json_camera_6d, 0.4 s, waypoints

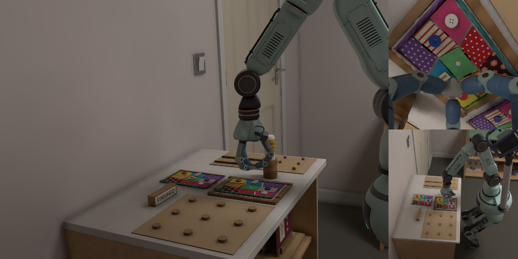R 167 113 1216, 7 97 22, -98 2 21, 22, tips 0 -20 132, 16 9 133, -17 9 132. Base. Camera 1253, -7 -97 -22
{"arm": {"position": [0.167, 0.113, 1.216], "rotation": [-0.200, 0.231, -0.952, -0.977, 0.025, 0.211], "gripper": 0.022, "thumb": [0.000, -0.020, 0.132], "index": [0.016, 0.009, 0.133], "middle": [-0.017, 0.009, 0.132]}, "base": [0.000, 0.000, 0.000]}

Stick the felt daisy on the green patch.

{"arm": {"position": [0.165, 0.167, 1.218], "rotation": [-0.200, 0.224, -0.954, -0.978, 0.019, 0.209], "gripper": 0.008, "thumb": [0.000, -0.018, 0.131], "index": [0.014, 0.008, 0.131], "middle": [-0.014, 0.008, 0.131]}, "base": [0.000, 0.000, 0.000]}
